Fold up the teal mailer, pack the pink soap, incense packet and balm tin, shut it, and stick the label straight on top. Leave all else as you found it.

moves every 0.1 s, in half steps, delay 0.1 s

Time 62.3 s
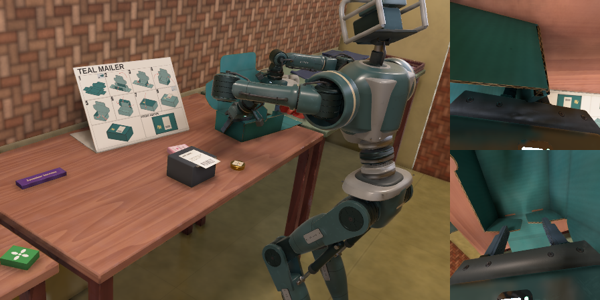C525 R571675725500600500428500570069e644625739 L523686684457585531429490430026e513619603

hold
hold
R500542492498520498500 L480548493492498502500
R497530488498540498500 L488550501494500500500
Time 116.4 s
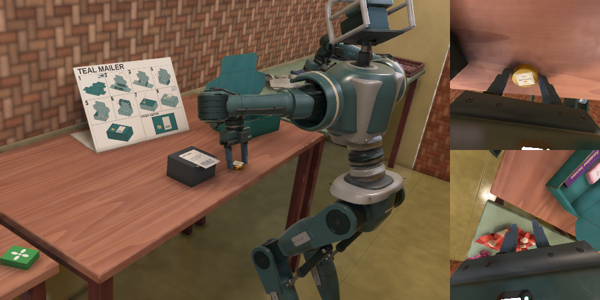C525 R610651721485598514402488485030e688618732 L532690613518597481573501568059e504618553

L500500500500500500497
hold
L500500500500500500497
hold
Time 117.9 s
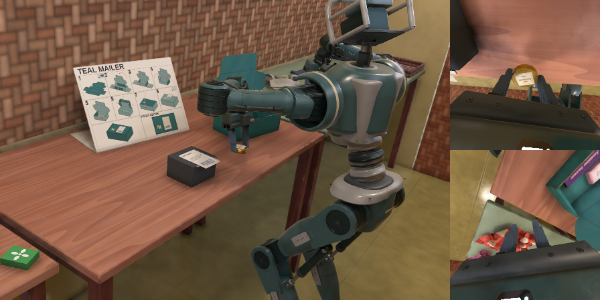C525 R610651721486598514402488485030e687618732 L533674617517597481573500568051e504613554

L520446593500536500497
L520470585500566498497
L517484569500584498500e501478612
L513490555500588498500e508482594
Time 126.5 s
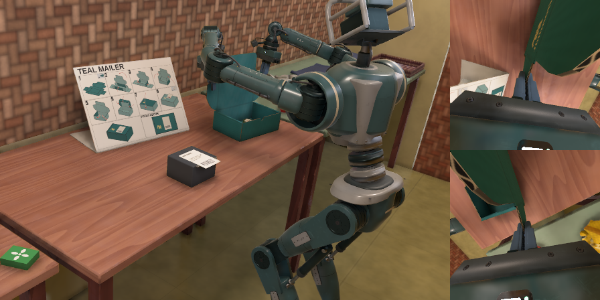C525 R562650744489599489442503581002e638614733 L506647692511599511578498438002e507606613

R509500482500556500500 L518498491498442502500e495484480
R507500480500562500500 L520500491498438500500
R505500480498564500500 L522498493498438500500
R501500480498564500500 L522498497496436500500
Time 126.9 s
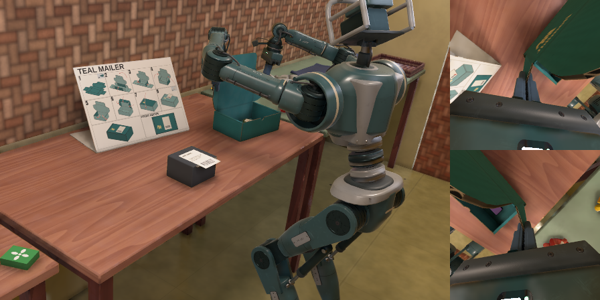C525 R564650740486599496480502598002e643615734 L510647690505599515597499475002e506604608

R499500480498564500500 L522500501496436500500
R497500478498564498500 L522500501498436502500
R493500480500564500500 L522502505498436502500
R491500480498564500500 L520500509498438502500
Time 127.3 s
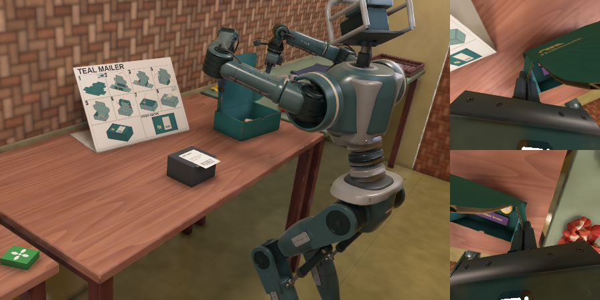C525 R564650735487599503527501596002e644614735 L515647690498599514597499522002e506601608

R489500482498564500500 L521500511498438502500
R487502483500560500500 L519502511500440502500
R493506480504552508500 L522506505508448508500
R503510476511544518500 L526510497517458515500e502480492
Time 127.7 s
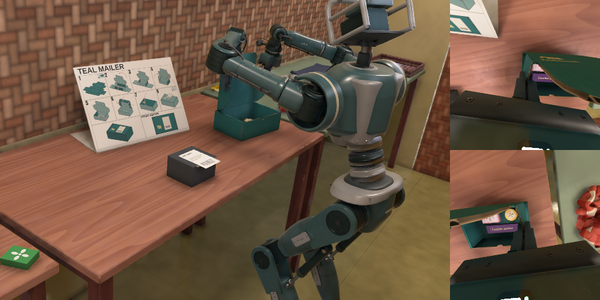C525 R562650731489599511566499575002e640613734 L519647692491599512578500563002e509598612

R515516475519526523500 L525514487523476521500
R521520475523510527500 L523520479527492525500
R521524477525502529500 L521524477529498529500
R521526479527502529500 L519524477529498529500
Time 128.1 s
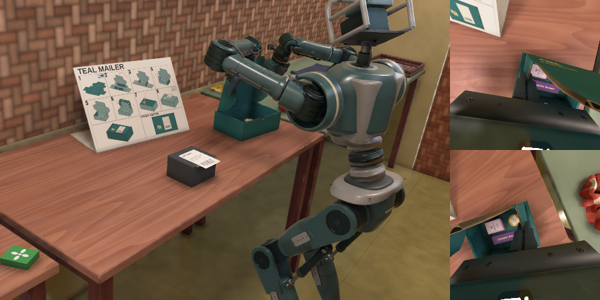C525 R565653726474592530577501564002e646615735 L525650689472592527568498573002e507595607

R521528481525502527500 L517526481529500527500
R519530481525500527500 L517530481529500527500
R517530483523500525500 L515530481527498525500
R513526485521500523500 L513528485525498521500
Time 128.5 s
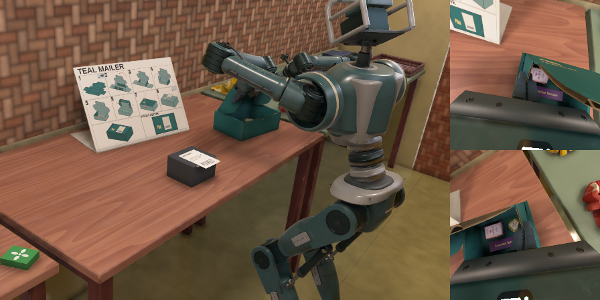C525 R569659722456575549576503565002e655621736 L529656685454576546568497573002e506596604

R510522490517502517500e512520501 L508524490521500517500
R506516494511500514520e506512498 L506518492517500513500
R504510498504500506500 L504510496
hold
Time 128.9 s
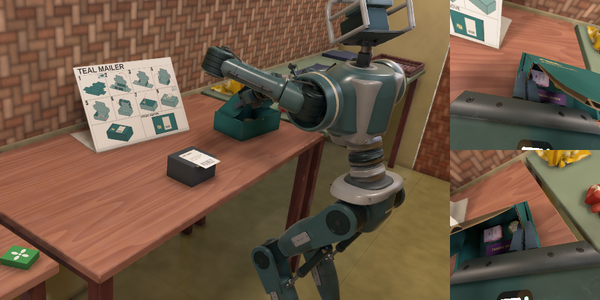C525 R571663720447562558576504565008e657626736 L530660683445563555569496573002e506600607

L500502500
R502496496498500498500
R517480479492498492500
R536462464483496483500
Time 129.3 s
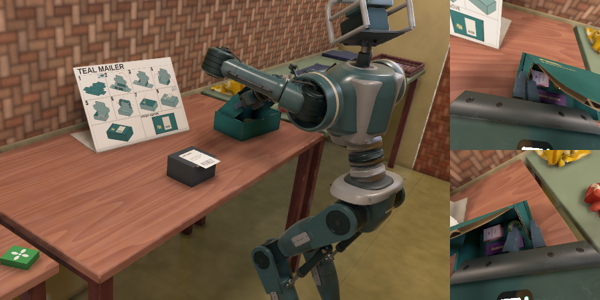C525 R571663719448564557576505565022e658626736 L530660683445562555569496573002e506601607

R553436472483496475500
R562414491485496469500
R571406521492498464500
R568408541502494466540
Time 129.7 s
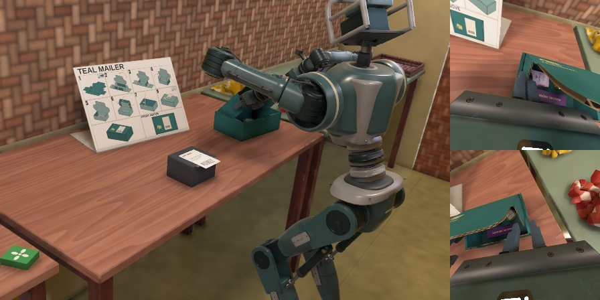C525 R583647715460579547575498566022e661616736 L530660683445562555569496573002e506601607

R532416543505480472540
R480428537505462478540e498464494
R428442535507442482540e470472497
R395458529509426484540
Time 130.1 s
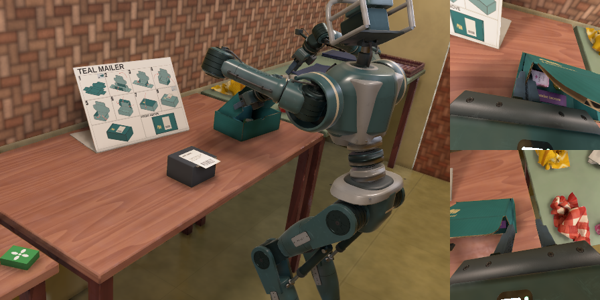C525 R585630724467584542558483580048e667607735 L530660683445562555569496573002e506601607

R396474507511420481540
R413490478511420477540
R422502455513420471539
R429512445514422465500
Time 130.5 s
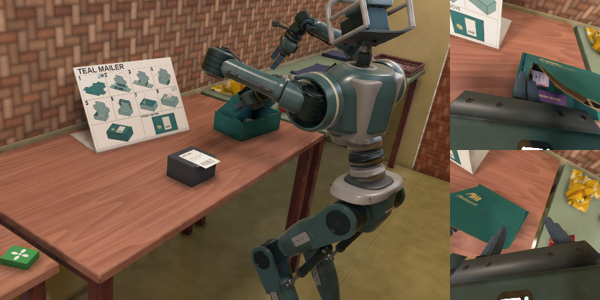C525 R565626723461589525501473596084e654604735 L530660683445562555569496573002e506601607

R433522441514428463500
R437528443512436463500
R450530454511448467500
R462526464509460476500
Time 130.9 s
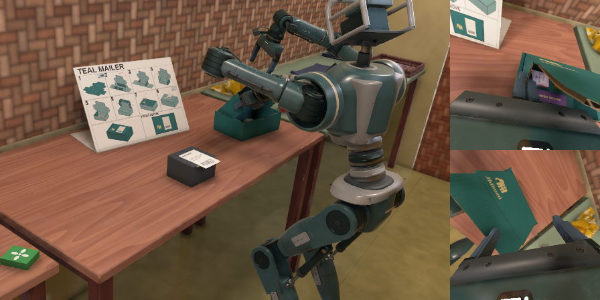C525 R551631711477596517446473580110e633601729 L530660683445562555569496573002e506601607

R479516479505478486500
R490508492504492494500
hold
hold
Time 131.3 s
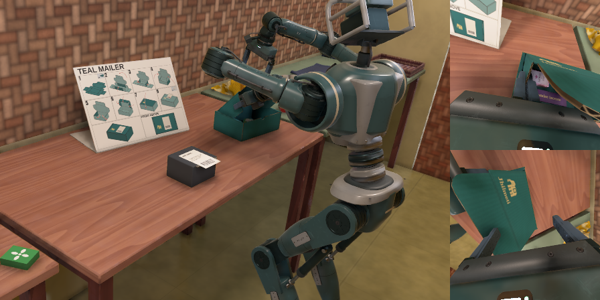C525 R547634707484597517433477570109e623600724 L530660683445562555569496573002e506601607

hold
L500502500500500498520
hold
hold
hold
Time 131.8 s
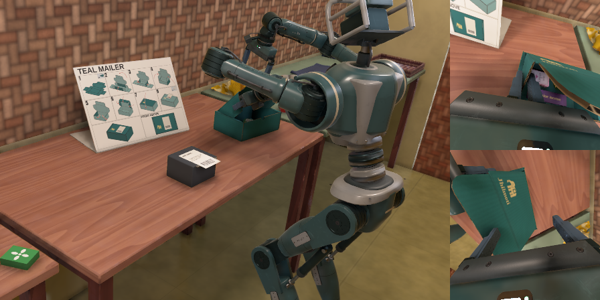C525 R547634707484597517433476570110e623600724 L530661682445563555569496573017e506601607

hold
hold
L512488493498500496500e504486500
L533470482492498490500e508470502
L539458472479498487518e510460498
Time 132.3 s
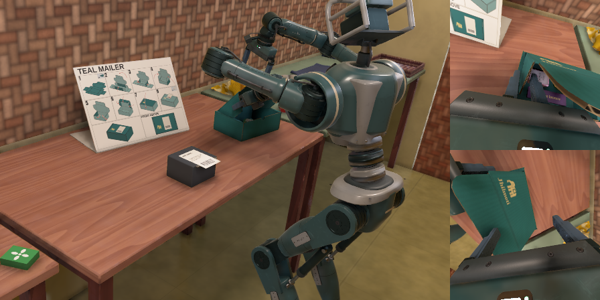C525 R547634707484597517433476571110e623600724 L531660682446564555569495573022e506600607

L523456467467502485500e507458482
L492460458456512490500
L462470446442528501500
L452486454444546505540
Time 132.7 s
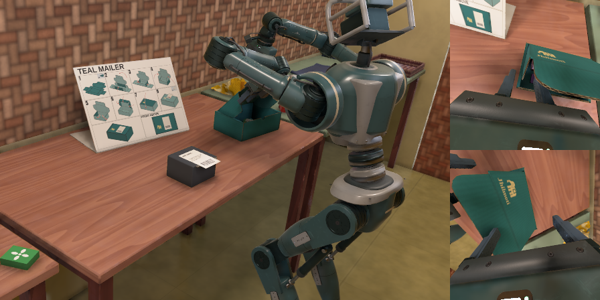C525 R547634707483597517433476571109e623600724 L536651675454579540571506571040e507591603

L461498482456562500540
L468510509470574493540
L465520528480578491538
L462526536485580489500
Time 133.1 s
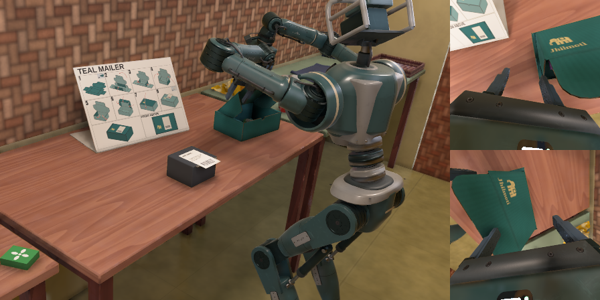C525 R547634707483597517433476571109e623600724 L527650670468590529593523530067e504592591

L462532536489580486500
L469536533489580486500e492534502
L481540527485578487500
L501544530483572489500
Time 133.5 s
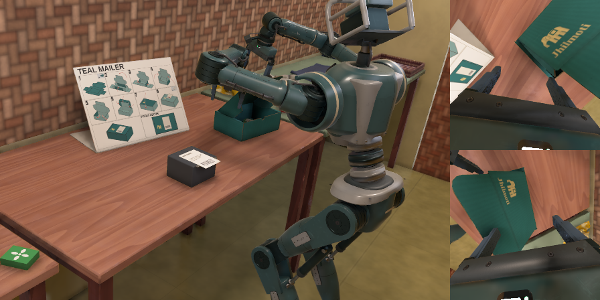C525 R547634707484597517433476571109e623600724 L519656678495595531595514472096e501601588

L524552537479564489500
L532554535484546493500
L523556523492524496500
L510554510
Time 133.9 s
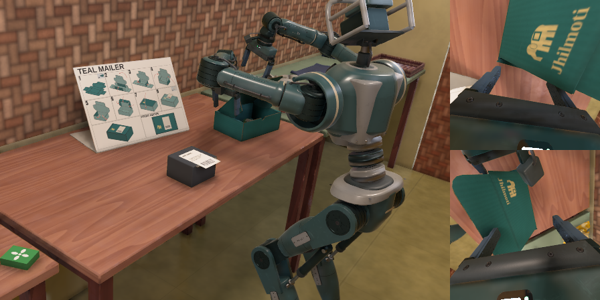C525 R547634708484597517433476571109e623600724 L522666685514598516573501432096e503608602

L504552502
L504550500
hold
hold
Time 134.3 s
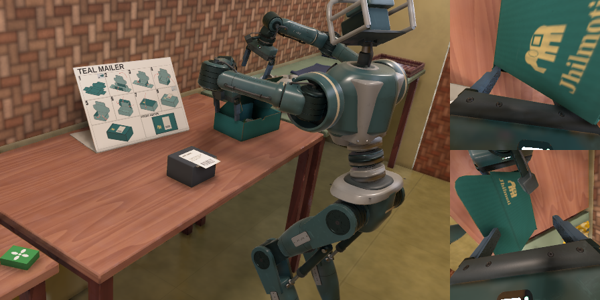C525 R547633707483597518433475570109e623600724 L523671686515598516571501430096e503611604

L504550500
hold
L504536498
L504512498496502502500
R508514498498498498500 L502498496
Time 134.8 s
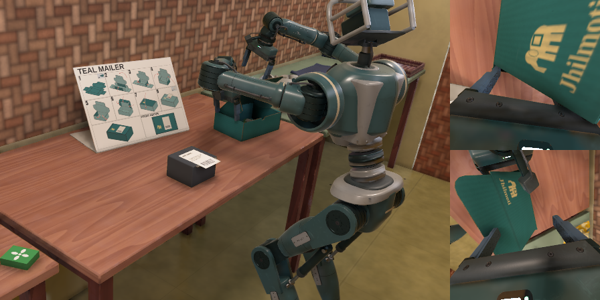C525 R547634707483597517433476571109e623600724 L523671686515597517571501430096e503611604

R529532481498494496500 L500494494
R545556470496494496500 L498496494
R546576464494496494500 L498502494
R538594464494500492500 L498516496
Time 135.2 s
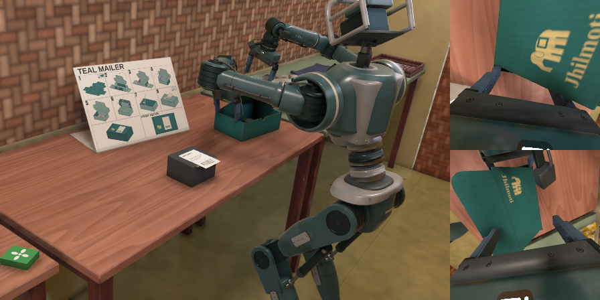C525 R552640703485598515431479569109e626604727 L523670685514598515571500429096e503610603

R531602469496500494500 L500534498
R521602477496500496500 L500540498
R511600487 L500540498
R502592498508500508500
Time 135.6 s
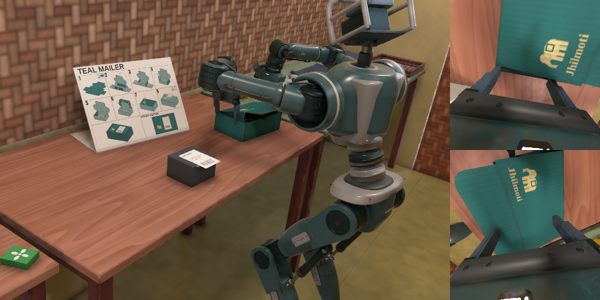C525 R559661697488599512430484570109e629614730 L523671685514598517571502429096e503611602

R496574504523500523500
R490548510534500535500
R489530513538502536500
R496524504525500525500
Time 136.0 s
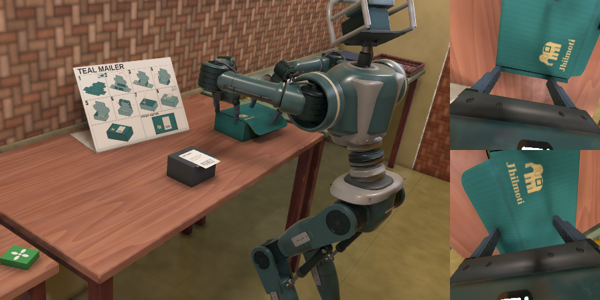C525 R559674697474593526434463566108e631621731 L523671685515597517571502429096e503611602

R506526494504500504500
R519532483487502487500
R533522471483502483500e500502500
R529508473485500487500
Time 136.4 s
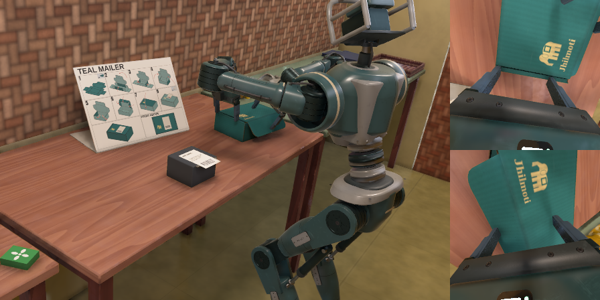C525 R562677694470590531436457563109e631622730 L523671685515597517571502429096e503611602

R510504492
R490502510498500498500
R481500521
R477496523504500504500
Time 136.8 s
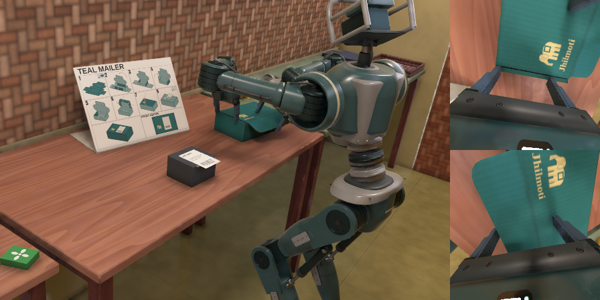C525 R565678691475594525434465566110e631622731 L523671685515597517571502429096e503611602

R473490525515500515500
R471484527515500515500
R471480527508502510500
R469476531498502498500
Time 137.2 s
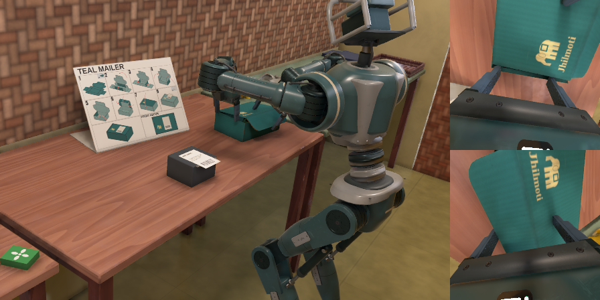C525 R562676694469590530435457563110e631621731 L523671685515597517571502430096e503611602

R465474534487502489500
R462474536483502487500
R461478534487502489500
R463484532494502494492
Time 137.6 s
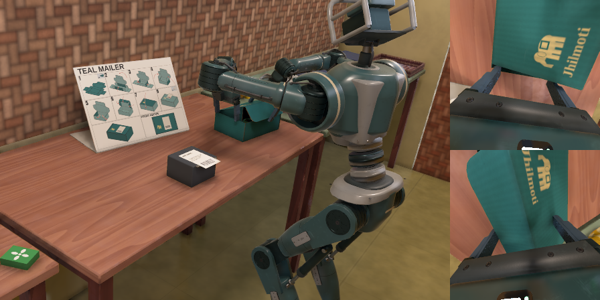C525 R557670700474593526433464565110e630617730 L523671685515597517572502430096e503611602

R463492532498502502500 L500540496
R463502532502500506485
R467506529506500508500
R473508525506502506482
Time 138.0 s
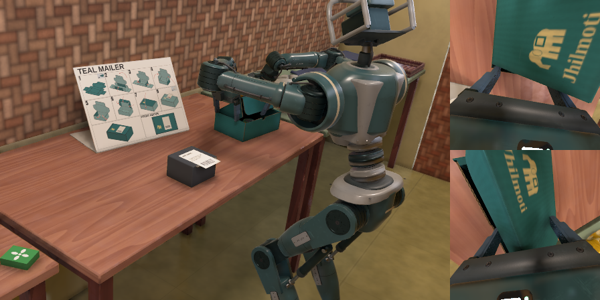C525 R551668705476594524433466566094e628617730 L523671685515597517572502430096e503611602

R479508519504502504500
R488506511498500500487
R502504498490500490500
R510504490483500483503
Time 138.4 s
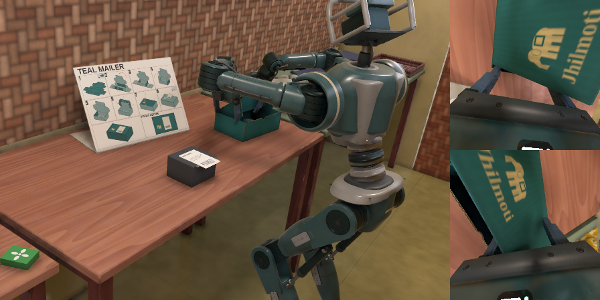C525 R547669709474593526434463565069e627617729 L523671685515597517572502430096e503611602

R515510485479500481500
R519516481477500479507
R521522479475500473500
R519528481475500473512
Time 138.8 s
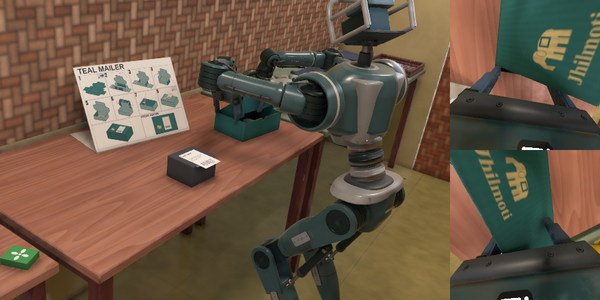C525 R550668706485598515431479569080e626617729 L523671685515597517572502430096e503611602

R519528479477500477500
R521526479483500485511
R529526473
R529526473
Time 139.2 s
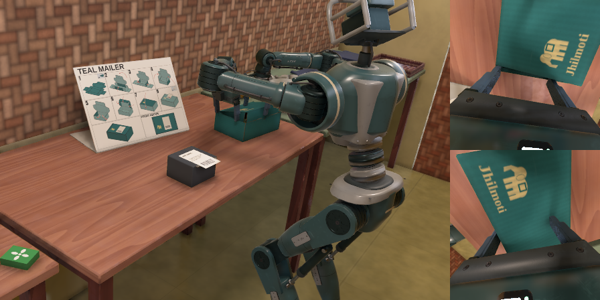C525 R554671702497600503429496571101e625619728 L523671685515597517572502430096e503611602

R525528475494500494500
R517526481
R510520490
hold
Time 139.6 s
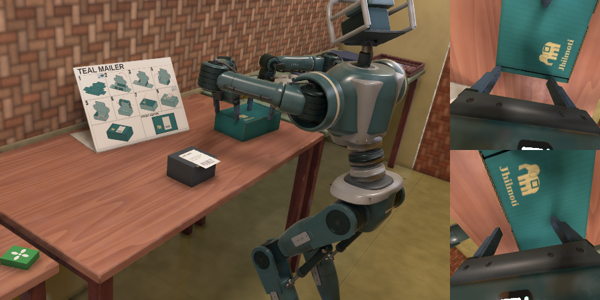C525 R558675698498600501429498571101e627621729 L523671685515597517572502430096e503611602

hold
R504486496 L498516496
R506460498496498494460 L496490494494502500460
R507432514498492496460 L488464491496498496460e500480490
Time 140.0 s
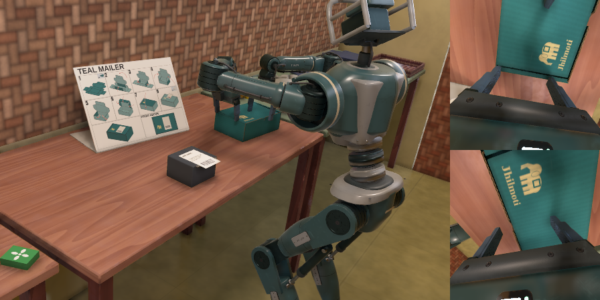C525 R559674697499600501429499571100e627621729 L523671685514598517572501430096e503611602

R516420533502482498460 L475446489498488490460e497478480
R529426569506466500460 L456458490499468476460e493496470
R539440600510450500460 L438478491498450464460e490512466
R545456620512442497468 L431492489498440456461
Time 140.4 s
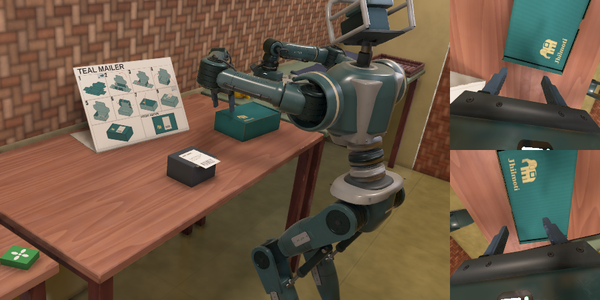C525 R562658705500600502420499560067e631613731 L517663683522596517579493439067e502608599

R550468624512436497500 L433492487498438454500
R550478628512434497500 L435494479498440454500
R550486628514434497500 L441494473500440456500
R550490628514434499500 L446494460500440454500
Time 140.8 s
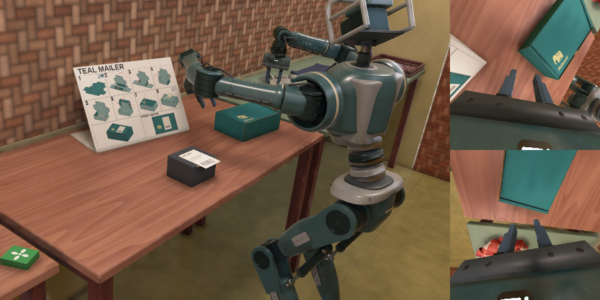C525 R572650731499600509402498518035e646610735 L503660680543585531590463478031e500614590

R550492624514436499500 L450490450502440454500
R539496600512450497500 L456490446500442454500
R527500573508462498500 L457490442500442454500
R514502539506478500500 L459492438500440454500
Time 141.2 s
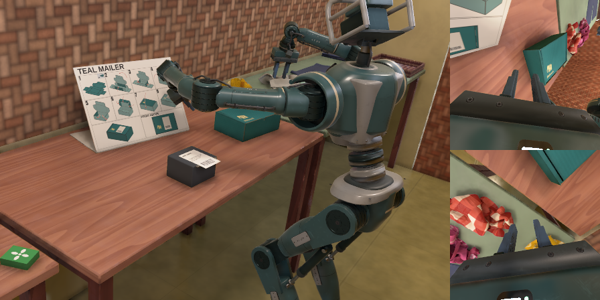C525 R583649757495599515403499474035e657611736 L492658670551568553573433515028e499619574

L463492436498440454500
R500500500 L467492429498440454500
L471494427498440454500
L476494421496440454500
